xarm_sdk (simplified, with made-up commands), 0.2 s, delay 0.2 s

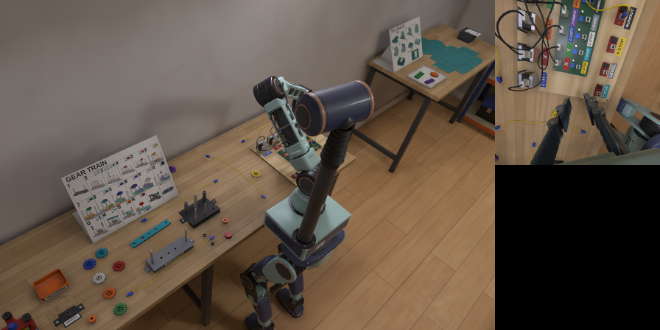R 364 -253 155, -6 11 -99, -88 -48 0, 32. Base. Camera -479 892 1384, 49 -51 -71, -65 -76 9
arm.set_servo_cartesian([364.2, -253.0, 155.1, -179.8, 7.2, -61.2])
arm.set_gripper_position(196)
base.move(0.0, 0.0, 0.0)

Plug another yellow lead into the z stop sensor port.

arm.set_servo_cartesian([361.9, -157.6, 140.6, -179.8, 24.0, -36.1])
base.move(0.0, 0.1, 0.0)
